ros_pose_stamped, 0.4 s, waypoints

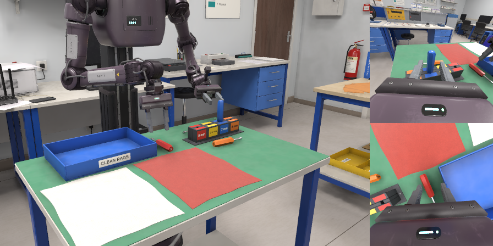R 441 -118 884, 25 -4 -97, -30 -95 -4, 48. L 403 191 931, 92 -33 -21, -34 -94 0, 42. Base. Camera 1391 -730 1264, -76 58 -31, 61 79 1
right_pose: {position: {x: 0.4413, y: -0.1183, z: 0.8835}, orientation: {x: -0.980, y: 0.153, z: -0.128, w: 0.001}}
right_gripper: {position: 0.0479}
left_pose: {position: {x: 0.4031, y: 0.1907, z: 0.9305}, orientation: {x: 0.765, y: -0.134, z: 0.620, w: 0.110}}
left_gripper: {position: 0.0423}
base: {forward: 0.0000, left: 0.0000, turn_left: 0.000}

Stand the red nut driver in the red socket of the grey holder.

right_pose: {position: {x: 0.4381, y: -0.0934, z: 0.8759}, orientation: {x: -1.000, y: 0.003, z: 0.005, w: 0.000}}
left_pose: {position: {x: 0.4039, y: 0.1908, z: 0.9301}, orientation: {x: 0.765, y: -0.133, z: 0.620, w: 0.110}}
base: {forward: -0.0001, left: -0.0001, turn_left: 0.000}
